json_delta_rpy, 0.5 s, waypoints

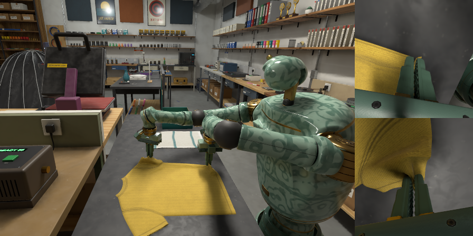R 662 -245 836, 2 -1 -100, 88 -48 2, 5. L 376 -164 824, 0 -5 -100, -100 2 0, 3. Base. Camera 634 690 1349, -11 -94 -32, -99 11 2

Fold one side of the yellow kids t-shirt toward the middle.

{"right": {"position": {"x": -1.2, "y": 17.9, "z": 32.0}, "rotation": {"roll": 0.2, "pitch": -1.2, "yaw": 3.7}, "grip": 0.06}, "left": {"position": {"x": 1.0, "y": 10.0, "z": 14.7}, "rotation": {"roll": -4.2, "pitch": 0.2, "yaw": -1.0}, "grip": 0.02}, "base": {"forward": 0.0, "left": -0.1, "turn_left": 0.0}}
